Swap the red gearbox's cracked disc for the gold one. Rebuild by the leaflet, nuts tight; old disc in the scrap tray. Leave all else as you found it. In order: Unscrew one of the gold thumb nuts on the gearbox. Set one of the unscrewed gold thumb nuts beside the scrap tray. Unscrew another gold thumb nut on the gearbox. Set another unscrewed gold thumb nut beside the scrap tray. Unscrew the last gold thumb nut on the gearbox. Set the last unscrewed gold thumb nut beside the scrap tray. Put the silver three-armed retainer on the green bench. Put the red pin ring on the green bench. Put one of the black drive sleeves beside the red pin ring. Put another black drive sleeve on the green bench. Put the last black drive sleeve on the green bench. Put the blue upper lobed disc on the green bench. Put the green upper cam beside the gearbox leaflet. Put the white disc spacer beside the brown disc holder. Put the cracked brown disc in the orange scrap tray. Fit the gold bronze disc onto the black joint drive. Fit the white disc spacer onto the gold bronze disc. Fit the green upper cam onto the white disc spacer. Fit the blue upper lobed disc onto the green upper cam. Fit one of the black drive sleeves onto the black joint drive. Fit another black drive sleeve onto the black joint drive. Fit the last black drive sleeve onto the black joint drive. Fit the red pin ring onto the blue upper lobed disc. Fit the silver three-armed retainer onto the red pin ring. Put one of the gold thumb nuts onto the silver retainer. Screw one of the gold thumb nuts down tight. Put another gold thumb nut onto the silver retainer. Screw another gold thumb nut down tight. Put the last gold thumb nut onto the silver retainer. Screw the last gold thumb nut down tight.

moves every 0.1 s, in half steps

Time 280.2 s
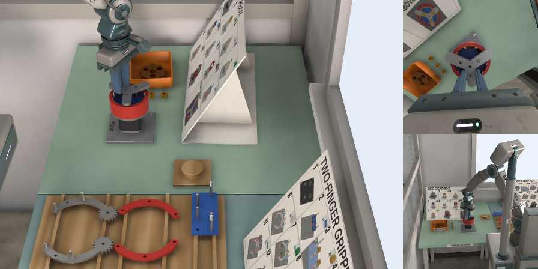C540 R451749590500600500449500414021e402628550

R499510498
R500510500
R500508500
hold
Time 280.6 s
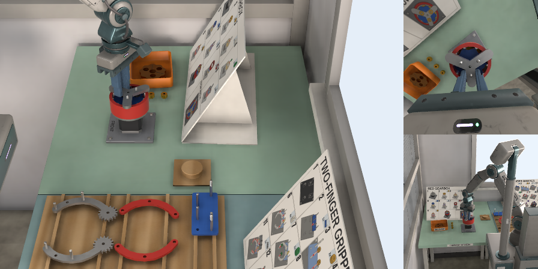C540 R451751590500600500449500414021e403629550

hold
R499500498500500500515
hold
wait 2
R500498500
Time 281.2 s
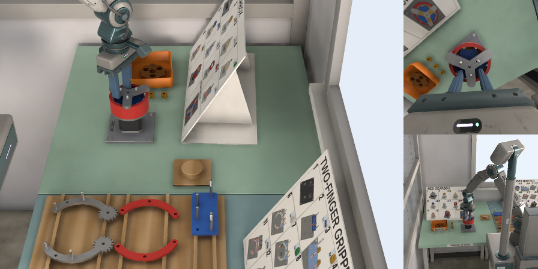C540 R451751590500600500449500414036e403629550

R500488500
R501476502
R504464503
R508458510500496500492
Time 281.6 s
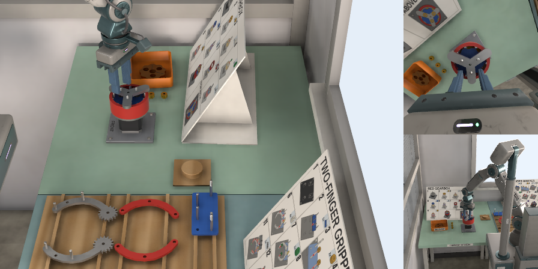C540 R451746590500600500449500414036e401627549

R524464530500488500500
R540474553500480500500
R554490569498474501500
R559502575500472500500
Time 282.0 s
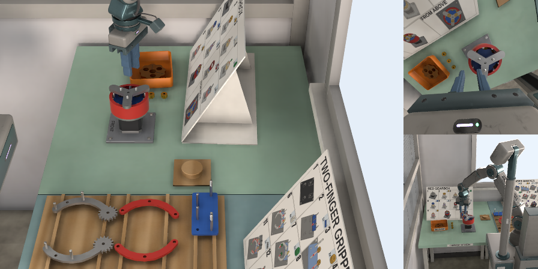C540 R459740600500600499461500408028e405631552

R557520576500470500500
R556538572500470500500
R549558564502470499500
R540572553502470499500
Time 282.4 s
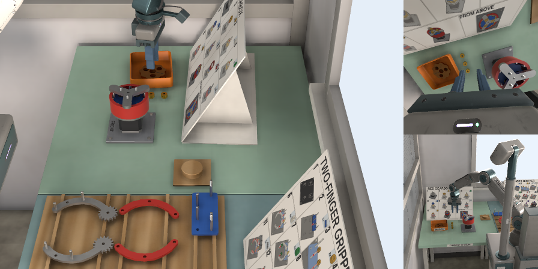C540 R470748616500600499483499402028e416646562

R528580535502472499500
R516580521502476499500
R508560510502486499500
R502538504
